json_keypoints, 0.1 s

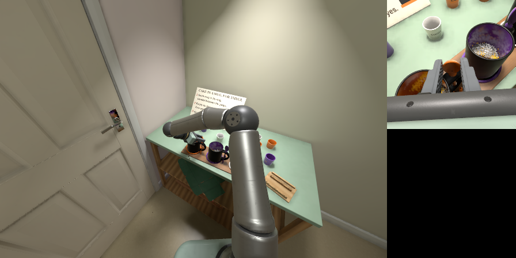R 591 80 131, 30 -75 -59, -93 -38 0, 25. Camera 18 147 667, 78 -2 -63, -3 -100 0
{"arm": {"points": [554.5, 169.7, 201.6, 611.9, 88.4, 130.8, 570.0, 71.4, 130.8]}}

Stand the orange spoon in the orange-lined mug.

{"arm": {"points": [554.6, 169.3, 202.0, 600.4, 83.5, 131.1, 581.7, 75.9, 131.0]}}
